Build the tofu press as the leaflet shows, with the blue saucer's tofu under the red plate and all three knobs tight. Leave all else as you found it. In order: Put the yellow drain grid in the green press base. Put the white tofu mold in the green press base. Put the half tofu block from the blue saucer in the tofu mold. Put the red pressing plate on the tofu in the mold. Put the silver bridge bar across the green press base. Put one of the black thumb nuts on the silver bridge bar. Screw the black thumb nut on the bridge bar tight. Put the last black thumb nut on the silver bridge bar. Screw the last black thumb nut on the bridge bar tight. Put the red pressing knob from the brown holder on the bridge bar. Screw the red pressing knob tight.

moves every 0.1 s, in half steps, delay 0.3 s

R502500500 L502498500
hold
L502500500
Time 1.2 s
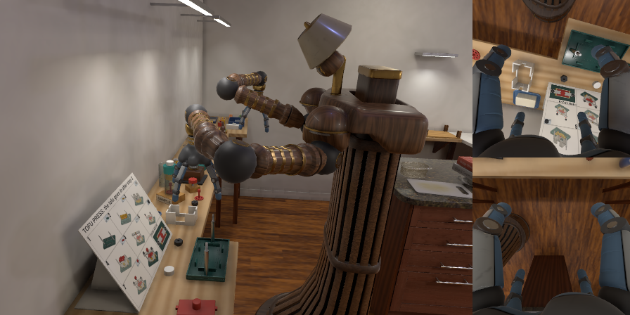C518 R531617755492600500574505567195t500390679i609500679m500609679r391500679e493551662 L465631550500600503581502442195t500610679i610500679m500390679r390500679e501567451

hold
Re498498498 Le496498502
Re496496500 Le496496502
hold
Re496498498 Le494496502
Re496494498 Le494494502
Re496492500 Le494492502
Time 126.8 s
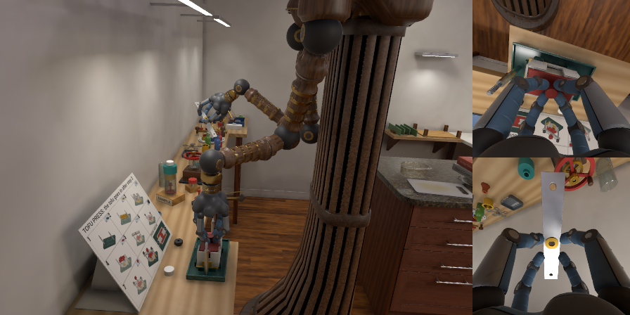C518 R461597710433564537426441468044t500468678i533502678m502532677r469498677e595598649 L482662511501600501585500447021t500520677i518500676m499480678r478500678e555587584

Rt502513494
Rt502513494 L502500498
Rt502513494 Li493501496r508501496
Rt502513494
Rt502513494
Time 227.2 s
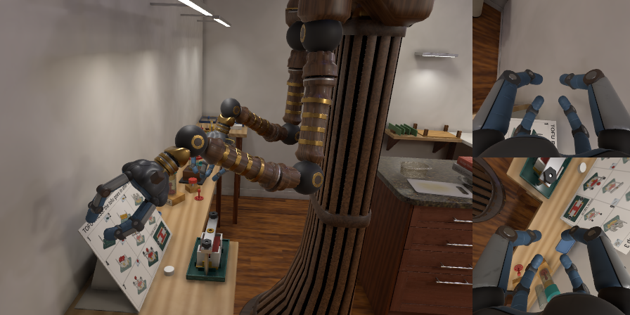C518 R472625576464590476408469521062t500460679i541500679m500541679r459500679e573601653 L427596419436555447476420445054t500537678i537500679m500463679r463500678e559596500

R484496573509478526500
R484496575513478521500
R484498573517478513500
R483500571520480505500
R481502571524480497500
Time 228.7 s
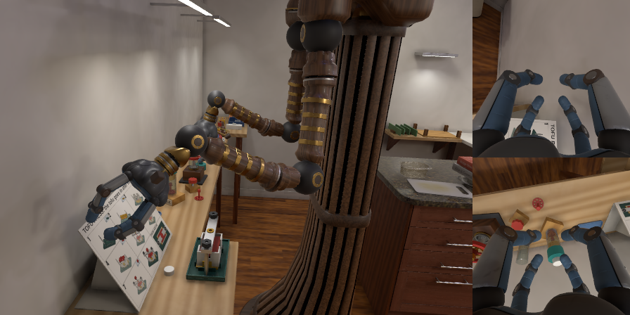C518 R456630637475597494425477439062t500460679i541500679m500541679r459500679e571601657 L427596419436555447477420445054t500537678i537500679m500463679r463500678e559596499

R480568573509474478500
R483564567507476480500
R487554555507480484500
R492538538504486490500
R497522526502490494500
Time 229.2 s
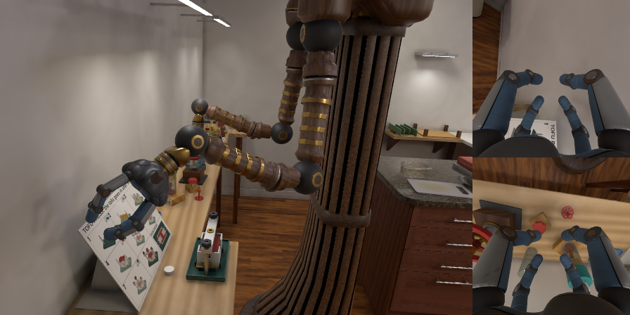C518 R451646655494600498439495421062t500460679i541500679m500541679r459500679e557600649 L427596419436555447476420445054t500537678i537500679m500463679r463500678e559596500

R499510514
hold
hold
hold
R502506502
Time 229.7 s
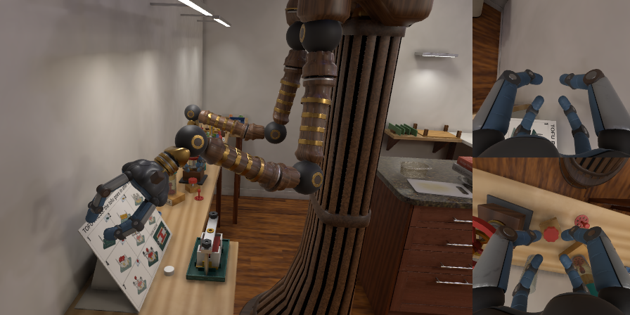C518 R450653661500600499445500416062t500460679i541500679m500541679r459500679e552599647 L427596419436555447477420445054t500537678i537500679m500463679r463500678e559596500

R502518502
R502532502
R502542502500502500500
R502548502
R504550502
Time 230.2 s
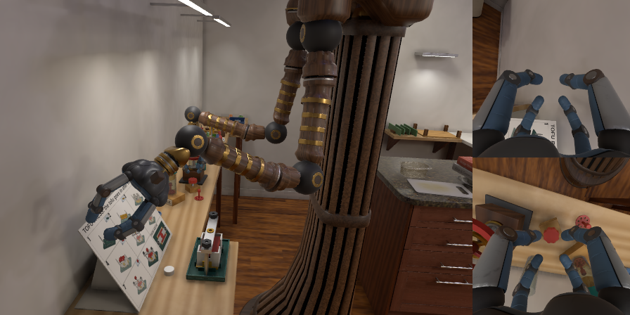C518 R450658661500600500445500417062t500460679i541500679m500541679r459500679e552599647 L427596419436555447476420445054t500537678i537500679m500463679r463500678e559596500

R504542502
R502530502
R502518502
R502510500
R502504500
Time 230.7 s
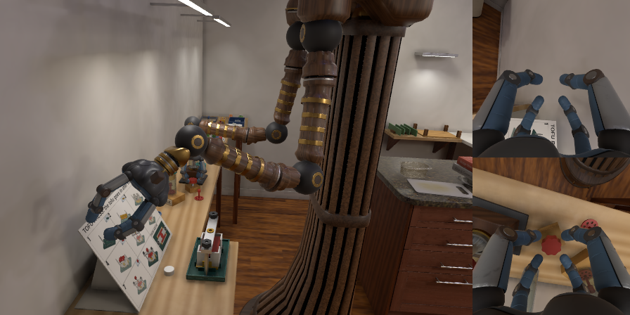C518 R450668661500600500444500417062t500460679i541500679m500541679r459500679e553599648 L427596419436555447476420445054t500537678i537500679m500463679r463500678e559596500

R502500502
hold
hold
Rt500503500i497500500m500497500r503500500
Rt500508500i492500500m500492500r508500500
Rt500512500i488500500m500488500r512500500
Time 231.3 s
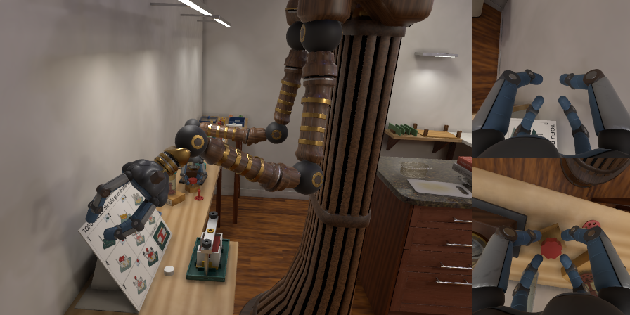C518 R450670661500600500444500417061t500460679i541500679m500541679r459500679e553599648 L427596419436555447477420445054t500537678i537500679m500463679r463500678e559596500

Rt500512500i488500500m500488500r512500500
Rt500502499i496500498m500496498r504500498
Rt500504497i493500496m500493496r507500496
Rt500507496i489500494m500488494r511500494
Rm500489496
hold
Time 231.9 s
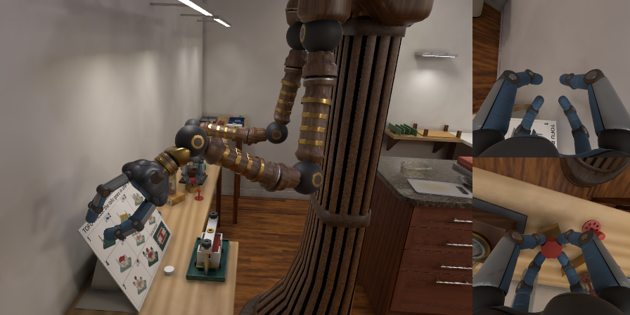C518 R450670661500600500444500417041t500470679i530500679m500531679r470500679e553599648 L427596419436555447477420445054t500537678i537500679m500463679r463500678e559596500

hold
R502490502 L512498491498500500500
R502478502 L523498477496498498500
R504462500 L538498458494496496500
R504448496 L551496444492494494500
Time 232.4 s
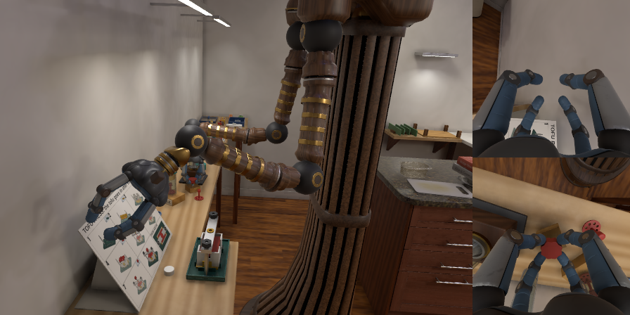C518 R450669661500600500444500417039t500471678i529500678m500530678r471500678e553599648 L427596418436555447476420445054t500537678i537500679m500463679r463500678e559596500

R505436488500496504500 L557496435492494492500
R509428476500490508500 L553498436492494492500
R514424459497486512500 L542498452492496494500
R517424443497480516500 L527496473494496498500
R519426433499476518500 L515496489
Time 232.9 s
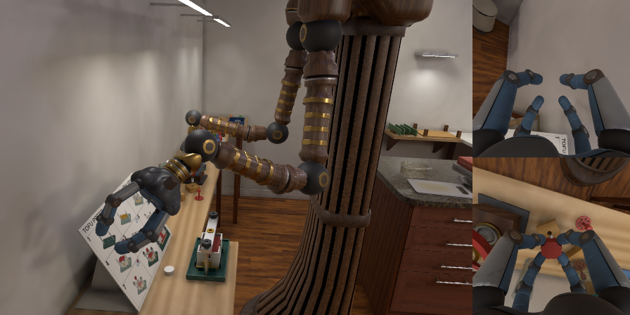C518 R450655658497600500447498415039t500471678i529500678m500530678r471500678e556600649 L440596402442555440474418449054t500537678i537500679m500463679r463500678e563595496

R522428427499474520500
R522432423497474522500
R522438421497474522500e533500528
R522450421497474522500
R522462417495470522500
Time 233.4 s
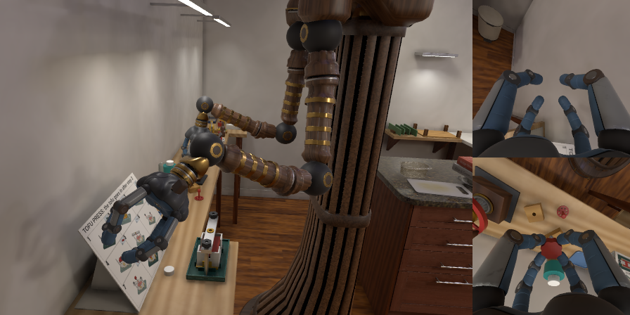C518 R454634639479598496468490406039t500471678i529500678m500530678r471500678e567601654 L443596398443554438474417451054t500537678i537500679m500463679r463500678e564595495

R524478421493472522500t500507497i490501496m499490495r509499496
R522488423491472522500
R522494421491472522500
R522496421493472524500
R524496421493474526500
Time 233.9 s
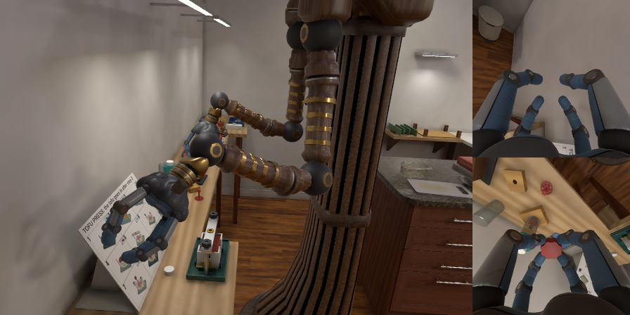C518 R459625616462591485495482402039t500471678i529500678m500530678r471500678e576600663 L443596398444554438474417451054t500537678i537500679m500463679r463500678e564595495

R524496421493474524500
R522498421497474522500
R520498421501476518500
R520500421506476510500
R520500419510476502500
